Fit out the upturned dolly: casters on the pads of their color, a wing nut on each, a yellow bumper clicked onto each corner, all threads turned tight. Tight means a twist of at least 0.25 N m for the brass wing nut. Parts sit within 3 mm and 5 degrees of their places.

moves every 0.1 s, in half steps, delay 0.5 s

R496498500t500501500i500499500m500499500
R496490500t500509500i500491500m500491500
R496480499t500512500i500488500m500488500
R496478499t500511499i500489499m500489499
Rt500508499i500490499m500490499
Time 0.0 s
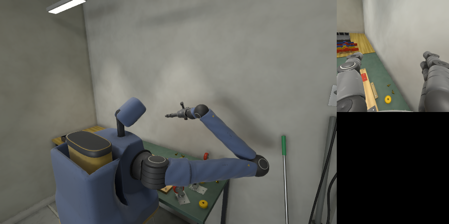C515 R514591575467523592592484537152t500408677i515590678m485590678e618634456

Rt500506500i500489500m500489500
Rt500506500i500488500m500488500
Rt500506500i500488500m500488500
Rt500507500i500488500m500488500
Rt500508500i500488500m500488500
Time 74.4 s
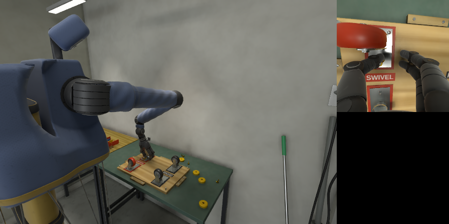C515 R450695584521597511581489442038t500467677i515527678m485527678e505552521

R494500459
R494500470
hold
hold
R495494496t500506498
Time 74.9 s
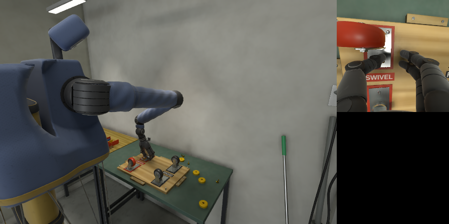C515 R450695583521597510580489441034t500471677i515527678m485527678e506552521

R497486501
R496472500t500506498
R494464498t500505500i500496500m500495500
R489474500497498503500t500503501i500489500m500489500
R483490506495498507500t500503501i500495500m500494500
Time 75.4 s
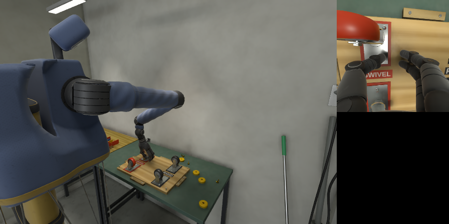C515 R450695580522597511580489440035t500469677i515527678m485527678e507552520

R475500510491496512500t500503501i500494500m500494500
R470502512490494515500t500501501i500499500m500499500
R468502512489492519500t500506498i500494498m500494498
R470502512489492519500t500503500i500498500m500498500
R473502509490494515500t500507497i500495498m500495498
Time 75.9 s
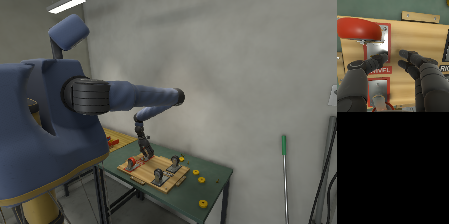C515 R449689580520598509581489442021t500477676i515521678m485521679e508549520

R476502508494496511500t500511496i500492497m500491497
R483510505t500498501i500501501m500501501
R493520502m500504502
R498526499t500493503
R498524499500504500500
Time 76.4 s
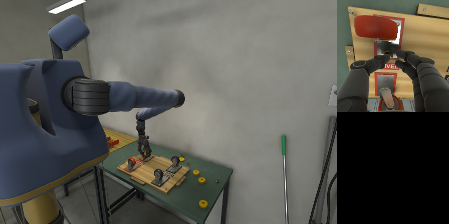C515 R442690583507600502585495447011t500482676i515516677m485516678e508551520

R497514501500518500500m500501500
R496504500500534500500
R497500501501542498500
R497500501501542498500
R497500501500532500500
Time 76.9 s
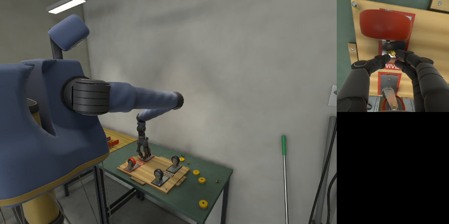C515 R439695584502600499586498449012t500482677i515516678m485516678e506556520

R499500502500522500500e501506498
hold
Rt500499500i500500499
hold
hold
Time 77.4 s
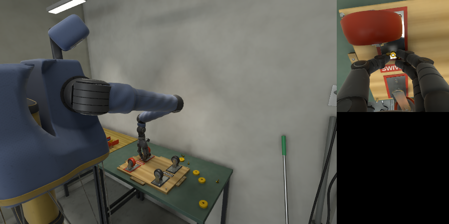C515 R438696584501600498567498426012t500482676i515517678m485517678e506561519

R500500500500510500500t500499501
R500498500500516500500i500499500
R500498500501514498500
Rt500499501
hold
hold
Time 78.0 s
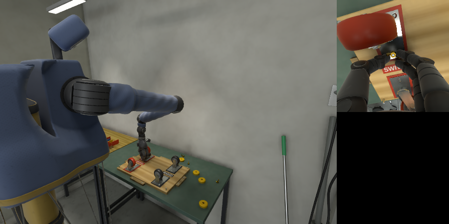C515 R438696584501600498562498422012t500482676i515517678m485517678e506561519

R499500502498508499500
R499500502498516499500
Ri500499500
Rt500498500
hold
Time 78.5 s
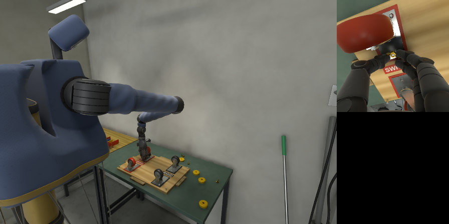C515 R438696584501600499556498417012t500482677i515517678m485517678e507561518

hold
R500500500501512498500
R499500502500518500500
R499500502500514500500
Rt500499501
hold
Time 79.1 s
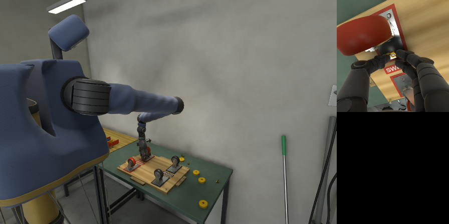C515 R438696584501600498551498414012t500482676i515517678m485517678e506562518

hold
R500500500500494500500
R501494498500484500500t500498501m500501500
R501458498501488498500
R507418498505498498500t500498500i500500499
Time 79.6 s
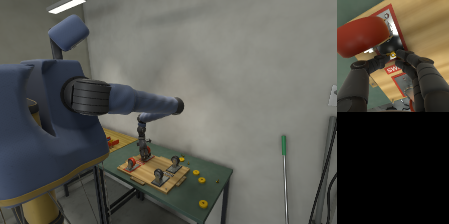C515 R438696585501600498547498412012t500482677i515517678m485517678e507563518

R529392496518502498500t500500499
R554398486531502497500t500501499i500501500e591432431
R575420481542500496500e604432408
R584444480548500497500e608458386
R586464481548500497500t500501500e605490371
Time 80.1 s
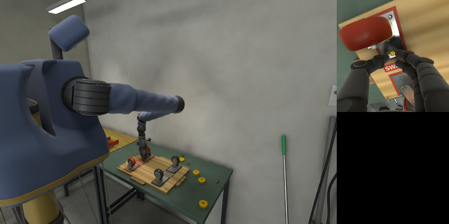C515 R439688585501600500555499416015t500480678i515516678m485517678e509557517

R583476482546500496500e596516361
R585482483544498495500e590526350
R597488480537500497500e580524346
R612490480529500498500e569516348
R625494480518500498500e554504364
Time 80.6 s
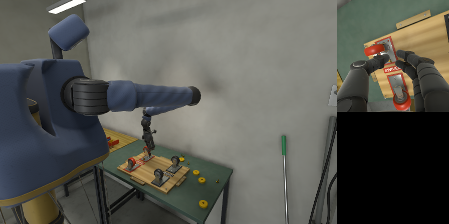C515 R458670581504593535555527421014t500480677i515517678m485517678e535544493

R627498481e541488389
R625504484491500501500e524470436
R624508488471500502500
R621520491452500502500
R618528492442502500500
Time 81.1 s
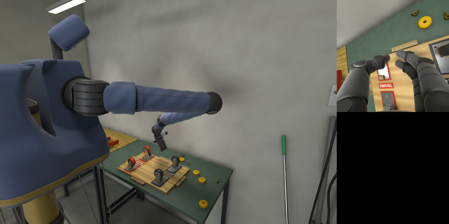C515 R485666578507580560556547431014t500481677i515517678m485517678e553547458

R607544493439504499500
R595562492439504499500
R572576495447504500500e434526631
R544586495464502499500e440546610
R518570496480502497500e457548565
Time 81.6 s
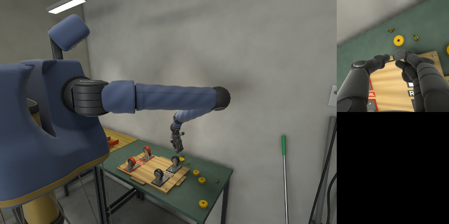C515 R519671574506593536556527421014t500481677i515517678m485518678e555536458

R504536495e476534536
hold
hold
hold
hold
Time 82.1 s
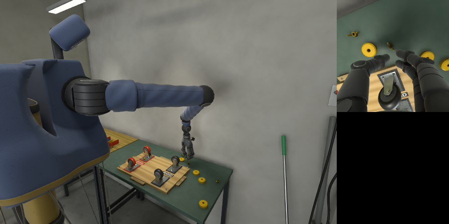C515 R536691572505600499554497416014t500481677i515517678m485518678e542543482

R497518501500496500500
R497538501
R497544501
R497536501
R496526499
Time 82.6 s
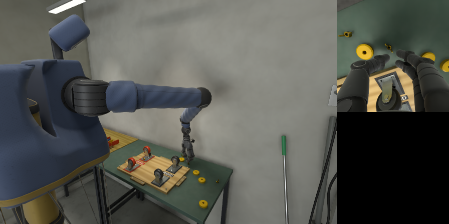C515 R536692572507600499554495416014t500481677i515517678m485518678e541543484

R496516499
hold
R496502499500498500500
Rt500504500i500496500m500495500
Ri500495500
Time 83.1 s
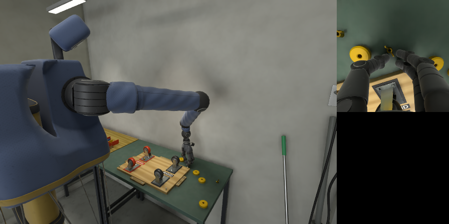C515 R536702572506600498555495417014t500481677i515517678m485518678e539550486

Rt500504500m500495500
Rt500504500i500495500m500494500
Rt500504500i500495500m500495500
Rt500504500i500495500m500495500
Rt500504500i500496500
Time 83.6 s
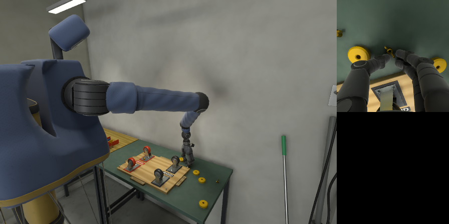C515 R536703572506600499556496417008t500484676i515515678m485514678e539550486

Rt500499500i500499500m500499500
Rt500504498i500497498m500496498
Rt500508497i500493497m500493497
Rt500511495i500492496m500492496
Rt500509496
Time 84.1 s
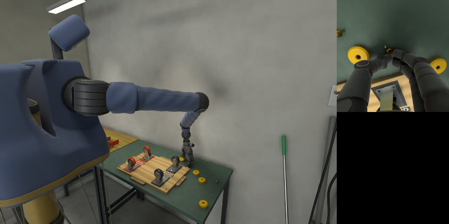C515 R536703572506600499556496417000t500489676i515508678m485508678e539550486

Ri500491497
Rm500495498
hold
R498496499
R498492499
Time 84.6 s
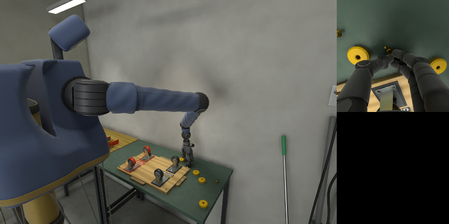C515 R536703572506600499556496417000t500491675i515507677m485503676e539551486

R496486499
R496474499i500491496
R497468501
R497476501
R496490499
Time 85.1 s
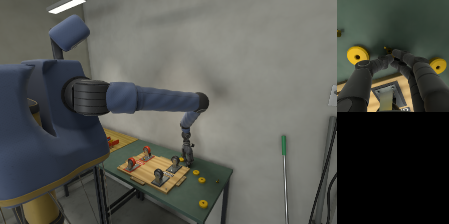C515 R536703572506600499556495417000t500491675i515507678m485503676e539550486

hold
hold
hold
hold
R497496497
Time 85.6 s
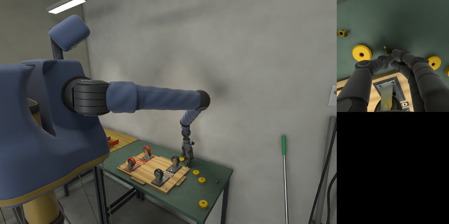C515 R536698572506600499556496417000t500491675i515507678m485503676e540547485

hold
hold
R498496499
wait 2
R495456496505500498500
R494416493514498497500
R490392488528494493500
R482394480540492491500
R470392472546492491500e560452360
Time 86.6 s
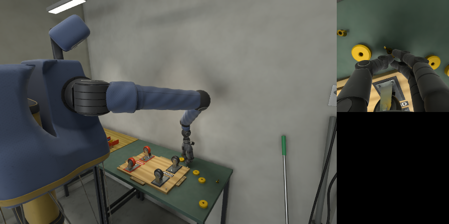C515 R536698572506600499556495417000t500491675i515507678m485503676e540547485

R458398463547490489500e550462359
R441414451538490490500
R424434436526490493500
R411460429510492495500
R405492422497492497500e505498481
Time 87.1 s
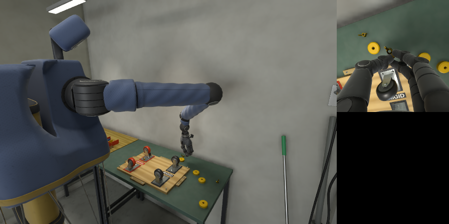C515 R533673568512596525560513421000t500491675i515507678m485503676e554532460

R409528428480492501500e494498534
R418558438463492503500
R438586454452494503500
R455606471449494505500
R471610481457496506500e459554606
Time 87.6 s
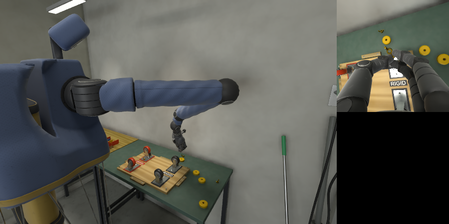C515 R514659552515589543567523429000t500491675i515507678m485503676e560528440

R483604487469498503500e462556584
R492570493484498503500
R495532496
R498504499498500499500
Rt500507497i500490495
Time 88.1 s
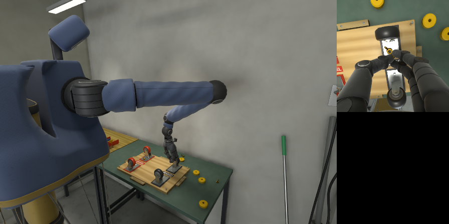C515 R500682540510599510571500429000t500491675i515507678m485503676e552535465

hold
R497502501
R497508501
R498512499
R498512499
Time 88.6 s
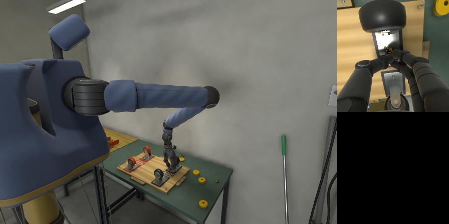C515 R499692539509600503571495430000t500491675i515507678m485503676e548540472

R496510499
R496508499
R496504500502510501500
R493500502502524501500
R491500501500534500500
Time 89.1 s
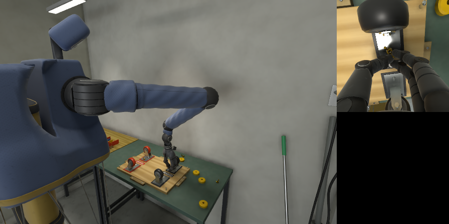C515 R499694539509600503571495430000t500491675i515506677m485503676e548541472

R489500500500536500500
R489500500500526500500
hold
R494500498
hold
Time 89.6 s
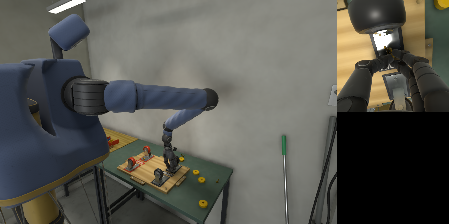C515 R499695539509600502561496421000t500491675i515507677m485503676e548544472

Ri500491496
R494500498498502499500t500503499i500496498m500498499
R494498498498504499500t500499500i500501500m500501500
R494496498t500498500i500502500m500502500
R496496499500500500500t500497500i500503500m500503500
R497490497500498500500t500496500i500503500m500504500
R497482497t500491500i500510500m500512501
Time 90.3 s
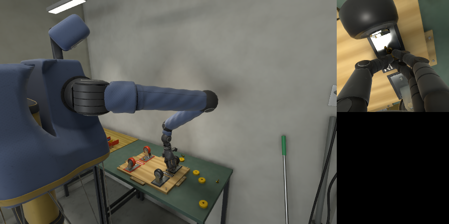C515 R498695539510600501551496414000t500491675i515506677m485503676e547546473

R502474494501494498500t500483501i500518501m500520502
R509470493501488496500t500487501
R519474490501476492500t500492501m500512501
R528482487503460486500t500497500
R533490487504454484500i500501500e515504465
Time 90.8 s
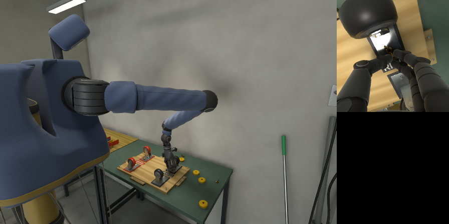C515 R498694539510600500550495414000t500487675i515511677m485507676e547545473

R535496487502456484500e516514461
R528506489502468488500e510512472
R518518492501482492500t500501500
R508526495
R505532493499498497500
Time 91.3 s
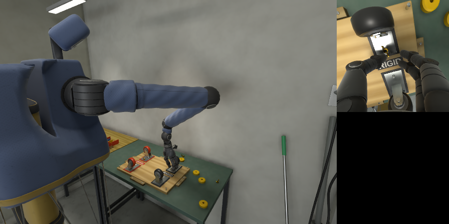C515 R502689537515599504565493424032t500472677i515527678m485526678e549540470

R507534494
R507532492
R508532490t500499503
hold
Rt500498504
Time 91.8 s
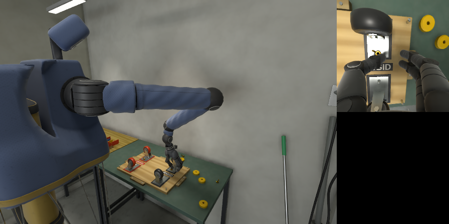C515 R508690536521597512581490442034t500471675i515528678m485527678e552542463

R497540486490502492500
R480556480487504489500t500497505
R470562489
R471560510486502491500t500493506
R498498499500500500500t500496502i500498500m500498500
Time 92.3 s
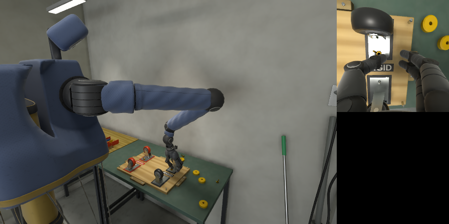C515 R508690536519597514581492442032t500473674i515528678m485527678e553542461

hold
Rt500496501
hold
Rt500496501
Ri500499500m500499500
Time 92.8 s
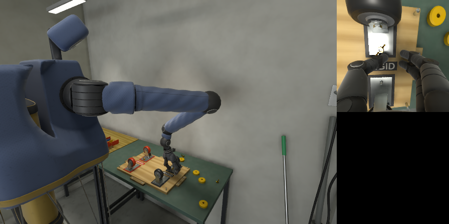C515 R504696534521597510580489442030t500475677i515528678m485527678e550546466

R486498508t500493501i500502500m500502500
R473496520497502497500
R473494537t500493500
R486496550
R513498545
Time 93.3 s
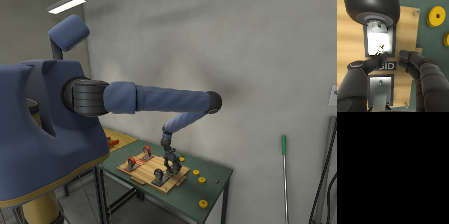C515 R504696535520597511581489442029t500474677i515526678m485526678e550546466

R537500533
R548500507
R547500481t500499501
R532500461t500502501
R506502449t500506500
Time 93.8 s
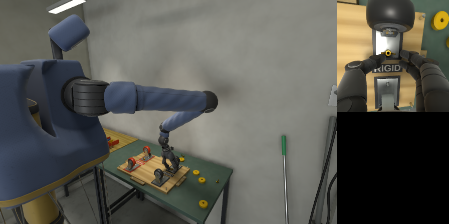C515 R501695542522597509580488442035t500470676i515528678m485527678e546547474

R478504449499500497500t500509499e506504485
R452506457t500511498e494506511
R434502482e484514531
R439500514e480514544
R463500542t500496502
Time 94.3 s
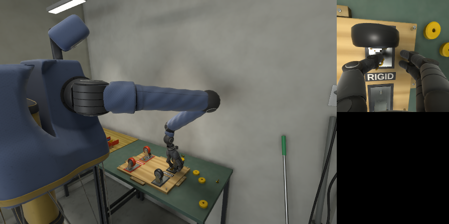C515 R511694541521597510580489441044t500461678i515528678m485527678e551545466

R493498555t500495502
R519500546t500495501
R543500529t500493502
R551500502t500493502
R546502474
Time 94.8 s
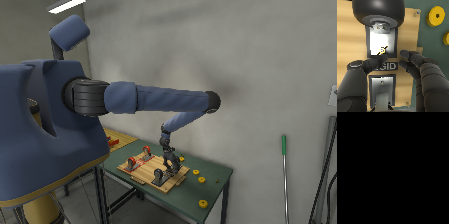C515 R501695537522597510580488441030t500475676i515528678m485527678e547547472

R530504454t500501500
R508508443t500508499
R476506450t500509498
R446506461t500508498e491508518
R437502492t500501500
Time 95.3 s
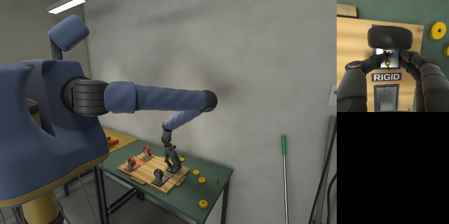C515 R508694544521597510581488442041t500464678i515528678m485527678e549545469

R443502522t500497501
R469498544
R498498552t500495502
R526500544t500494502
R547500524t500492502
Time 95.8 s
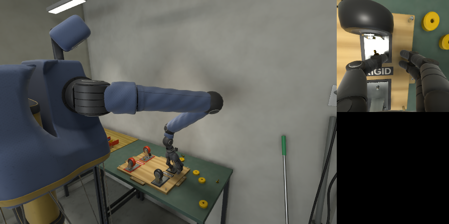C515 R506695535522597510580488441029t500476675i515528678m485527678e550546468

R551502495t500492502
R543504469
R524506451
R503508441t500511499
R471508451t500512499e500504500
